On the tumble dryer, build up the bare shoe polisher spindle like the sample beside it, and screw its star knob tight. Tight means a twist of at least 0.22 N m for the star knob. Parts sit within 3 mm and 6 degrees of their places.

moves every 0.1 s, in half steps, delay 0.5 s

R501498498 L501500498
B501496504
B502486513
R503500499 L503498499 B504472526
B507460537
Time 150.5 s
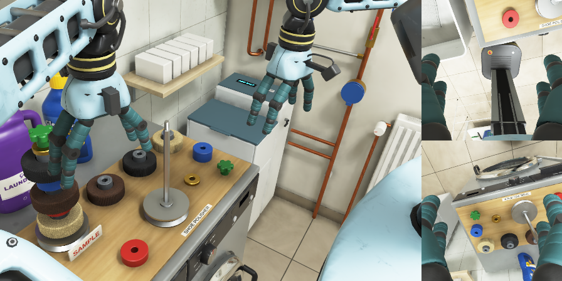C535 R541590405500600500429500430112t519434631i519566631m481566631r481434631e616527392 L466586359500600500571500570112t519566631i519434631m481434631r481566631e456543284

B509452544
B509448547
B509449547
B508455542
B506465534
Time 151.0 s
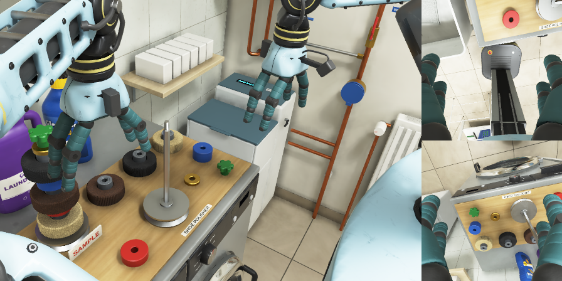C535 R539589409500600500433500426112t519434631i519566631m481566631r481434631e616527398 L467586359500600500567500574112t519566631i519434631m481434631r481566631e460543285

B504477522
B502491509
hold
hold
hold
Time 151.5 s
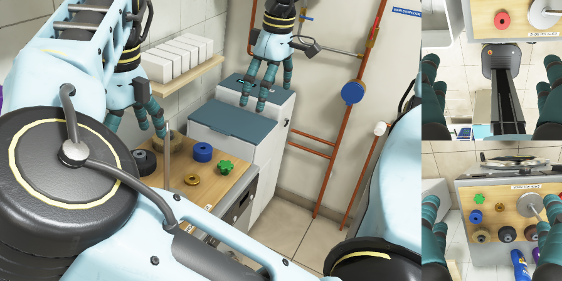C535 R536590428500600499446499416112t519434631i519566631m481566631r481434631e612527428 L473586366500600499554501584112t519566631i519434631m481434631r481566631e477543290

hold
hold
hold
hold
hold
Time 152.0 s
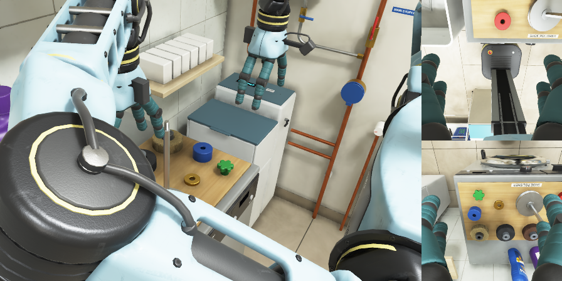C535 R534590428500600500448500414112t519434631i519566631m481566631r481434631e610527434 L473586365500600500552500586112t519566631i519434631m481434631r481566631e481543290

hold
R501498501500498500500
R500496508499494504500
R496494519499488510500e510508507
R494492530499482516500e517512508
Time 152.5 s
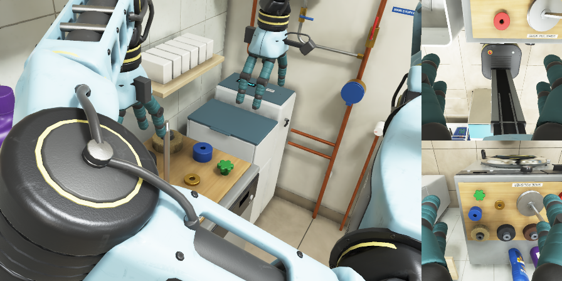C535 R534590429500600500448500414112t519434631i519566631m481566631r481434631e610527434 L473586366500600500552500586112t519566631i519434631m481434631r481566631e481543291

R492488544501474520500e524516512
R492486558501466525500e532524516
R493484572502458530500e537530519
R494486582507452534500e542538520
R496488595514448538500e545546523
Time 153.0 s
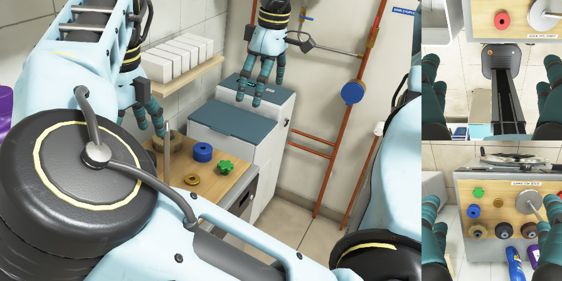C535 R533589431497600499452498412112t519434631i519566631m481566631r481434631e611528435 L473586366500600500552500586112t519566631i519434631m481434631r481566631e481543291

R498492602520442540500e549554524
R501500610527438542500e548562525
R505508614534432543500e545570525
R507520616542430542500e542578525
R507532616552428541500e536586526
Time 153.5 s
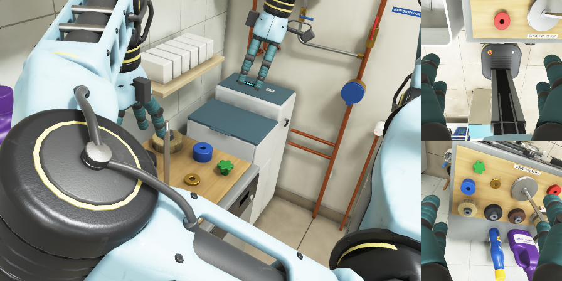C535 R531586445477597496480492402112t519434631i519566631m481566631r481434631e619533438 L473586366500600500552500586112t519566631i519434631m481434631r481566631e481543291

R504546613559428539500e528592526
R499560603566428535500e518596525
R490574592573428530500e509600522
R481586578580428526500e495602523
R471596563586428523500
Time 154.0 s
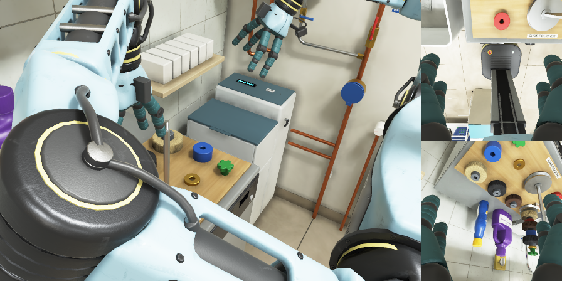C535 R530588470449586498528514405112t519434631i519566631m481566631r481434631e629547444 L473586366500600500552500586112t519566631i519434631m481434631r481566631e481543291

R458602545587428518500e477598519
R446604529590428515500e464598515
R434600512591430511500e457594511
R423598497592432510500e447584510
R417590483592434507500e442576506
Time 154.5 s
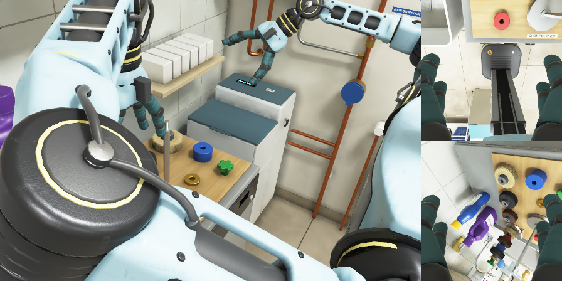C535 R528602491429571503561563451112t519434631i519566631m481566631r481434631e633568449 L473586366500600500552500586112t519566631i519434631m481434631r481566631e481543291

R413582470591434505500e436570504
R411570461588438505500e435558502
R411560455582442506500e435550499
R416550452578448504500e439540498
R423540450572452505500e443534496
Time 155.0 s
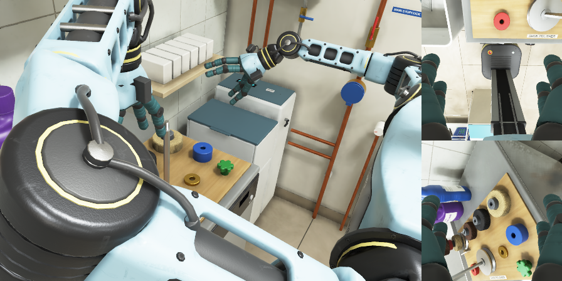C535 R515624497420560506558575533112t519434631i519566631m481566631r481434631e625588452 L473586366500600500552500586112t519566631i519434631m481434631r481566631e481543291

R432532453564458505500e449528496
R442524457554464504500e455522496
R452518463544470503500e460516496
R465512470534478502500
R477506478523486502500
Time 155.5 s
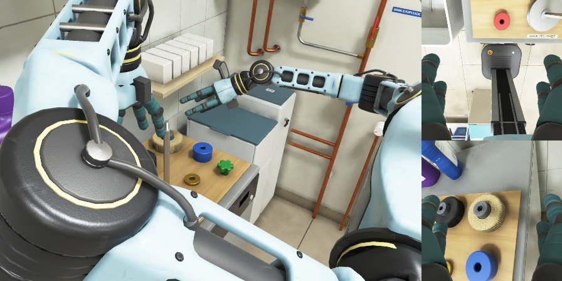C535 R496638489416554504528537589112t519434631i519566631m481566631r481434631e612600452 L473586366500600500552500586112t519566631i519434631m481434631r481566631e481543291

hold
hold
hold
hold
hold
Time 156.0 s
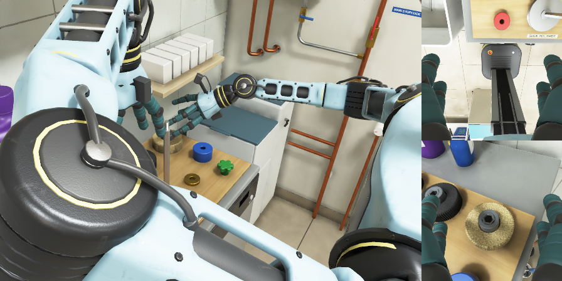C535 R485643481414550502504503600112t519434631i519566631m481566631r481434631e604604451 L473586366500600500552500586112t519566631i519434631m481434631r481566631e481543291

hold
R503498494
R503496494
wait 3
R494516497
R487534496t500505500i500495500m500495500r500505500
R481550496
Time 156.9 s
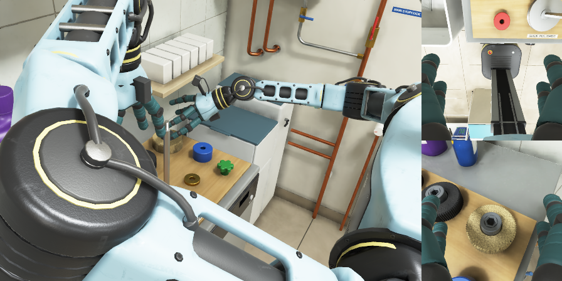C535 R484643480413550502502500600112t519434631i519566631m481566631r481434631e603605451 L473586366500600500552500586112t519566631i519434631m481434631r481566631e481543291

R479554496t500505500
R481552496t500501500i500499500m500499500r500501500
R484546496t500505501i500493502m500493502r500507502
R489534498t500501500i500499500m500499500r500501500
R491524497t500505501i500493502m500493502r500507502
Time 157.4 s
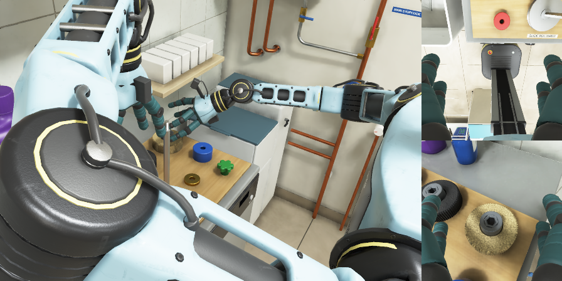C535 R483646480413550502502500600111t519437631i519564631m481564631r481436631e602606451 L473586366500600500552500586112t519566631i519434631m481434631r481566631e481543291

R496514499t500509501i500486502m500486502r500514502
Rt500501500i500498500m500498500r500502500
R500500497t500505501i500493501m500493501r500507501
Rt500501499i500503498m500508498r500492498
Rt500501499i500502498m500507498r500493498
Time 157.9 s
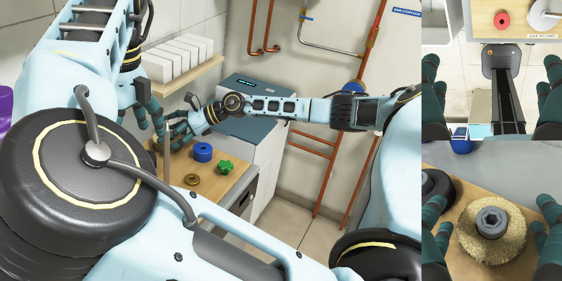C535 R479656479413550502502500600100t519442632i519558632m481558632r481442632e595612447 L473586366500600500552500586112t519566631i519434631m481434631r481566631e481543291

Rt500500499i500502498
Rt500502499i500500499
Rt500503499i500497499
hold
Rt500503500i500495500m500493501r500507501
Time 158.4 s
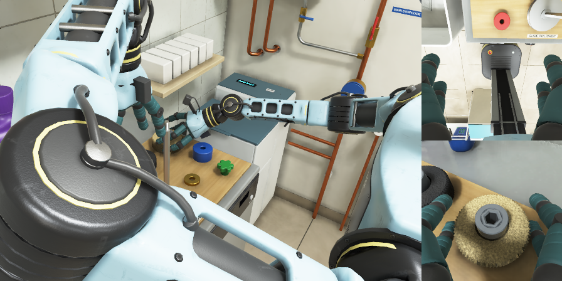C535 R478658479413550502502500600087t519448632i519551633m481554633r481446633e594613447 L473586366500600500552500586112t519566631i519434631m481434631r481566631e481543291

Rt500501500i500499500m500496500r500504500
Rt500502500i500497500m500498500r500502500
Rt500507500i500490500m500492501r500508501
Rt500499500i500501500m500497499r500503499
Ri500502500m500497499r500503499
Rm500503499r500498499
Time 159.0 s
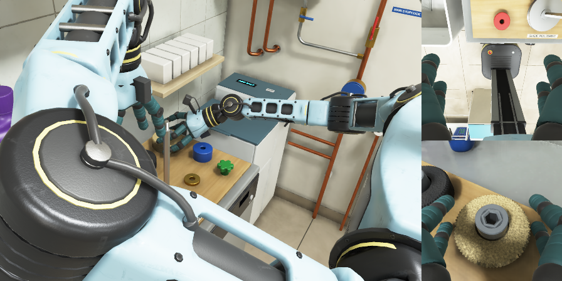C535 R478658479413550502502500600082t519451631i519549631m481557632r481443632e594613447 L473586366500600500552500586112t519566631i519434631m481434631r481566631e481543291

Rm500497500r500503500
hold
Ri500501500
Rm500497500
Rm500497500r500503500
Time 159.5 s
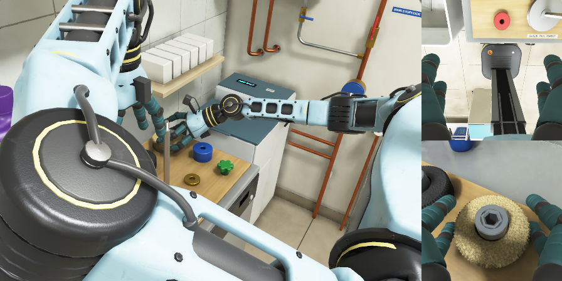C535 R478658480413550502502500600079t519452631i519547631m481552631r481448631e594613447 L473586366500600500552500586112t519566631i519434631m481434631r481566631e481543291

Rm500496500
R503484497r500504500
R503462497m500496500
R501430496500498500500m500496500r500505500
R501400490500496500500m500495500
R504380481500494500500m500495501r500505501
R503368473500492500500r500506501
R503366465500488500500m500494501
R504366455500486500500
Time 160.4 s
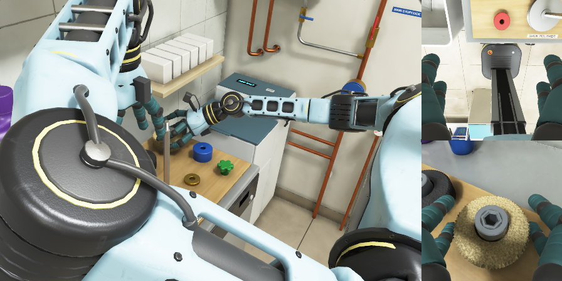C535 R478655480413550502502500600082t519451631i519549631m481551631r481449631e595612447 L473586366500600500552500586112t519566631i519434631m481434631r481566631e481543291

R504370443500482500500m500493501r500507501
R506376432500478500500
R507382422500474500500
R507388413500472500500m500492501r500508501
R505392406500470500500
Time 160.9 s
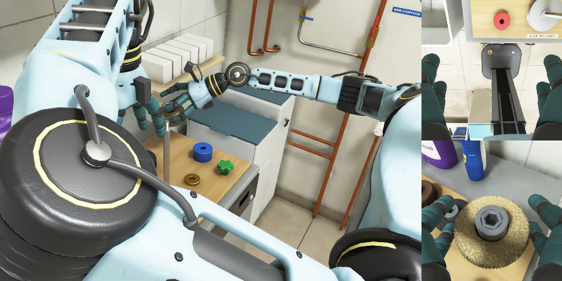C535 R479629475413550497497500600082t519451631i519549631m481551631r481449631e599602452 L473586366500600500552500586112t519566631i519434631m481434631r481566631e481543291

R505398401500470500500
R508408392499468501500
R509416385499466501500m500491500r500509500
R511434379500464500500m500491501
R511458371500460500500
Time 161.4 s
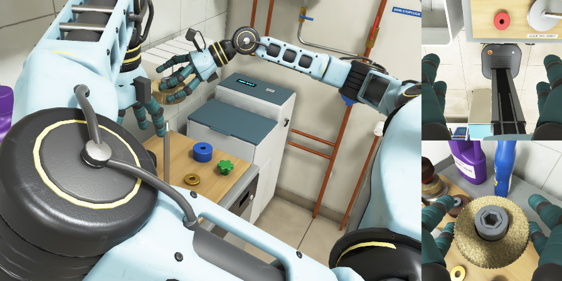C535 R480604460415550484481500598082t519451631i519549631m481551631r481449631e600594455 L473586366500600500552500586112t519566631i519434631m481434631r481566631e481543291

R511486371500460500500r500510501
R511512374499460501500m500490501
R512526391499466501500e479516494
R508530412499472501500r500510501
R506522440500480500500r500511501
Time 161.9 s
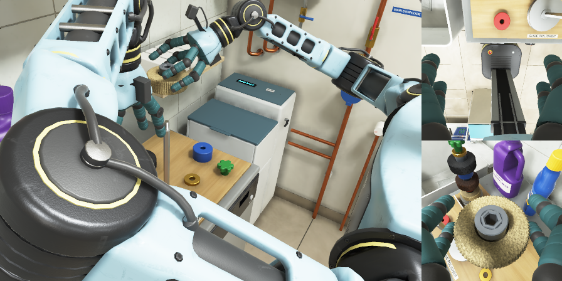C535 R482587437421551464459500591082t519451631i519549631m481550631r481449631e596590455 L473586366500600500552500586112t519566631i519434631m481434631r481566631e481543291

R504512466m500489501
hold
Rm500489500
Rr500512501
Rm500488500
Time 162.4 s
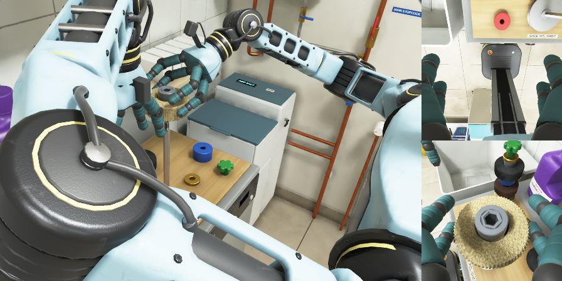C535 R484590413432550446438500578082t519451631i519549631m481550631r481450631e591593454 L473586366500600500552500586112t519566631i519434631m481434631r481566631e481543291

hold
R501504499
R503508500m500488501r500513501
R503514500
R503518500
R501522499r500514501
R501524499m500487501
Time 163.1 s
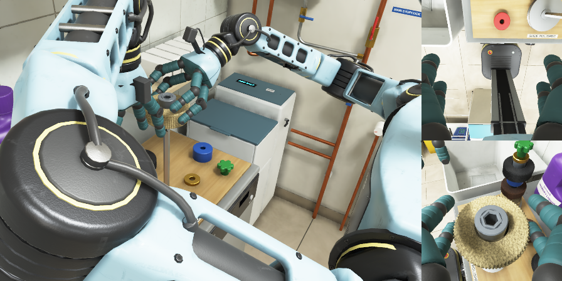C535 R484591411434550444435500576082t519451631i519549631m481550631r481449631e590593454 L473586366500600500552500586112t519566631i519434631m481434631r481566631e481543291

R501524499
R503524497
R503524497m500486501r500514500
R503520497
R501514499
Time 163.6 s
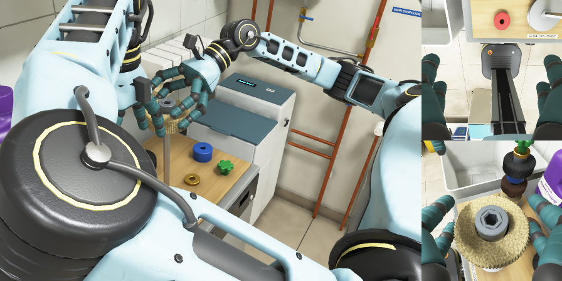C535 R484595411434550444435500576082t519451631i519549631m481550631r481450631e591595454 L473586366500600500552500586112t519566631i519434631m481434631r481566631e481543291

Rm500486501
R501502499m500485501r500515501
hold
hold
R503524497
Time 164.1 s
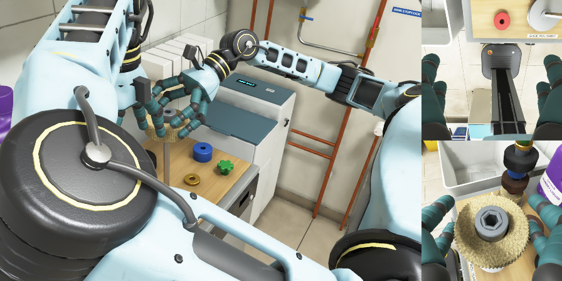C535 R484600411434550444435500576082t519451631i519549631m481550631r481450631e592597454 L473586366500600500552500586112t519566631i519434631m481434631r481566631e481543291

R503552497r500516500
R501584499m500485501
R501602499
R501612499r500516500
R501614499m500484501
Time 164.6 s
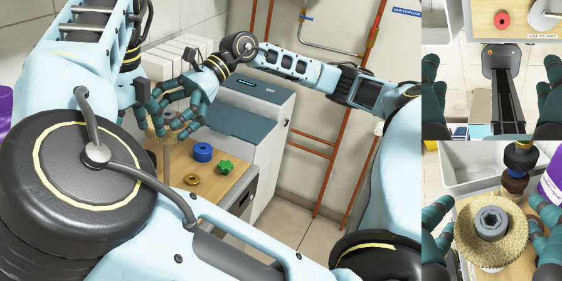C535 R484601411434550444435500576082t519451631i519549631m481550631r481450631e592597453 L473586366500600500552500586112t519566631i519434631m481434631r481566631e481543291

R503616497r500517501
R503614497
R504604498m500484500
R503592500
R501572499m500483500
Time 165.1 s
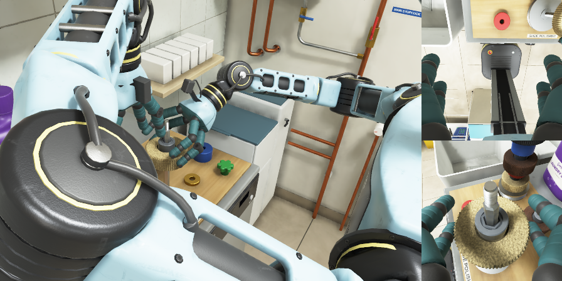C535 R484620411434550444435500576082t519451631i519549631m481550631r481450631e595603452 L473586366500600500552500586112t519566631i519434631m481434631r481566631e481543291

R503556497r500518500
R503538497
R501522499
R501510499m500483500
hold
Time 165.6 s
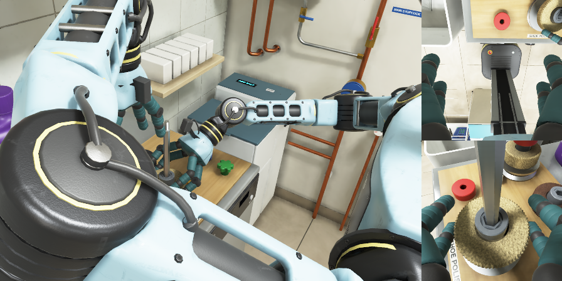C535 R484643411434550444435500576082t519451631i519549631m481550631r481450631e597611448 L473586366500600500552500586112t519566631i519434631m481434631r481566631e481543291

R501500499r500519500
Rm500482500
hold
hold
Rt500488500i500512499m500494503r500506503
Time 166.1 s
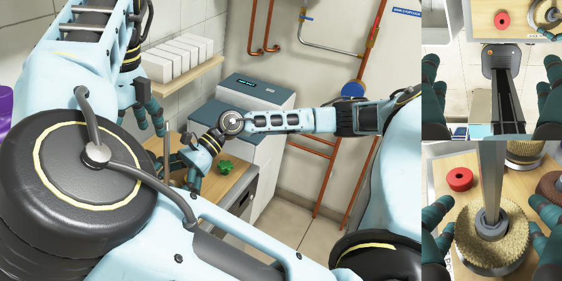C535 R484650411434550444435500576082t519451631i519549631m481550631r481450631e597615446 L473586366500600500552500586112t519566631i519434631m481434631r481566631e481543291

Rt500487501i500516500m500501505r500499505
Rt500487500m500504504r500496504
Rt500493500m500506503r500494503
Rm500507500r500493501
Ri500501500m500508498r500492498
Rm500508497r500492497
Rm500506497r500494496
hold
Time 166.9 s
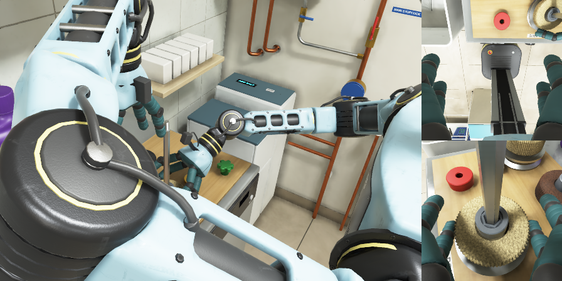C535 R484650411434550444435500576110t519437631i519563631m481554635r481447635e597615446 L473586366500600500552500586112t519566631i519434631m481434631r481566631e481543291

Rm500502498
Rm500501499
hold
R504496501 L501502499501502501500
R516488509 L501518499506510508500
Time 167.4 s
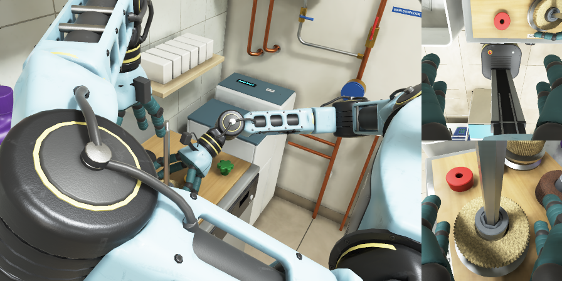C535 R484650411434550444435500576112t519435631i519565631m481564632r481437632e597615446 L473586366500600500552500586112t519566631i519434631m481434631r481566631e481543291

R533476523 L499536499510520515500
R551460539 L499550499515528519500
R564448552 L500556497518534522500
R573438557 L500556497519534523500
R576432557500500500500 L499556499521534522500t500494500i500506500m500506500r500494500
R574424555 L497554497522534520500t500488500i500512500m500512500r500488500
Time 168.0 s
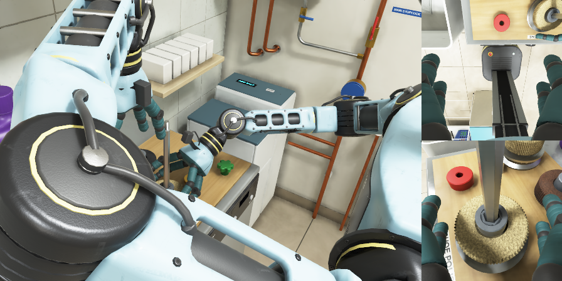C535 R485649412434550444435500576112t519435631i519565631m481565631r481435631e597614446 L473588366498600502554500584112t519566631i519434631m481434631r481566631e481544290

R571418550500502500500 L497554497523536519500t500488500i500512500m500512500r500488500
R567416543 L498552496525536518500t500489500i500511500m500511500r500489500
R561416535 L498548496526534516500t500499500i500502500m500502500r500497500
R552426527 L498544496526534513500t500494501i500509501m500509501r500491501e501536446
R539438520499500501500 L498544496526534513500t500499500i500501500m500501500r500499500
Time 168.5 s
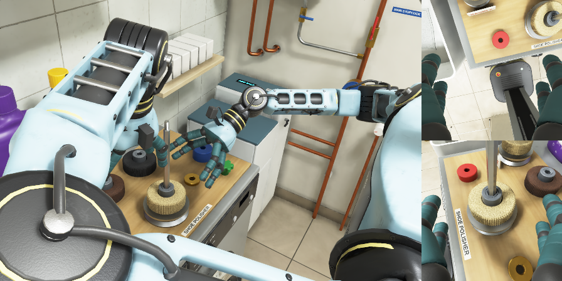C535 R499637424434550445436500577112t519435631i519565631m481565631r481435631e611605450 L472600367483597517573501569110t519563631i519437631m481437631r481564631e479549282

R524462512 L497542497527534512500t500493500i500509501m500509501r500491501
L499542499527534512500t500499499i500501499m500501499r500500499
L499540499529534510500t500498500i500505500m500505500r500495500
L499540499530534509500t500502500i500498499m500498499r500502499
L499538499530534506500t500501500
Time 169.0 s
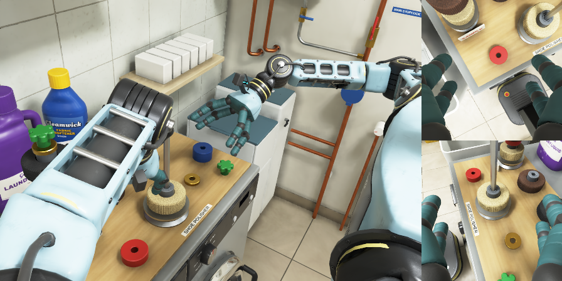C535 R512621432433551446437499577112t519435631i519565631m481565631r481435631e624590452 L471610367479590539588500547086t519551632i519449632m481449632r481550632e477557270

L499538499530534506500
L499540499530534503500
L499542499530534503500
L499548501530534500500
L496552504530534500500
